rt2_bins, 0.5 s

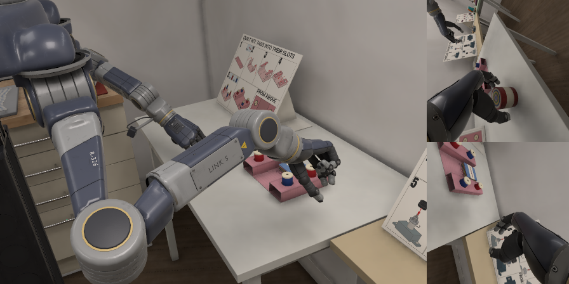R 523 -359 912, 33 -33 -88, 80 59 8, 39, tips 15 20 124, 23 74 126, 6 74 125, -10 41 65, -21 39 60. L 402 93 804, 49 9 -87, -18 98 0, 74, tips 15 -3 125, 24 -91 126, 6 -92 125, -10 -40 66, -21 -39 59. Base. Camera 99 -917 1391, 30 84 -46, 92 -38 -10

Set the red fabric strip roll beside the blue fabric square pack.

0 128 128 128 128 128 128 151 128 128 128 128 128 128 128 128 128 128 128 128 128 128 128 128 128 128 128 128 128 160 128 115 128 128 140 128 128 141 128 128 128 128 128 128 128 128 128 128
